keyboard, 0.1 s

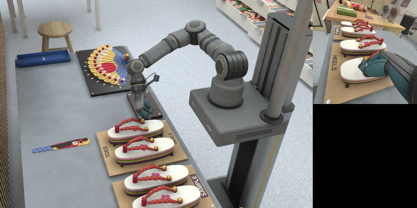R 12 926 1146, 48 87 -9, -34 9 -94, 0, tips 29 54 85, 17 35 54, 5 34 54. Base. Camera 984, 3 60 80, 100 -5 0

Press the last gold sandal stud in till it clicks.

> f1
